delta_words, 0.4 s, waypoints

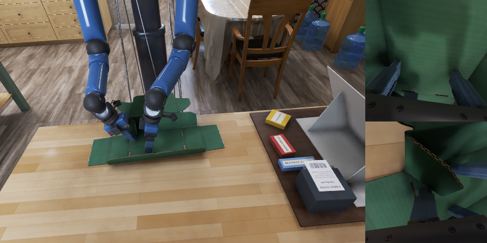R -245 679 652, 43 90 5, 89 -43 11, 0. L -175 688 638, -25 97 -2, 9 0 -100, 91. Base. Camera 705, -3 67 74, 100 4 0

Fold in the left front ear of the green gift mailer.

R left 65 up 13 near 39 tipnear 8 ccw 18 tipright 1 L left 1 down 12 away 1 tipaway 0 open 1 B500500500
